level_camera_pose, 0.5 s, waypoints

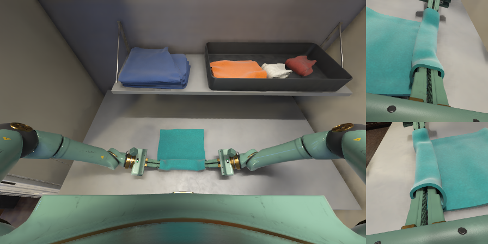R 105 638 184, -92 39 2, -1 -7 100, 5. L -108 634 183, 92 38 0, -2 5 -100, 4. Base. Head 0 56. Camera 675, 0 83 56, 100 0 0
R526659296408539502499493600005 L473659296592538500498505400004 B500500500 E500500

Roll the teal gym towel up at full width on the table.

R526660296409541502500495600007 L473659295592540500499502400000 E501500
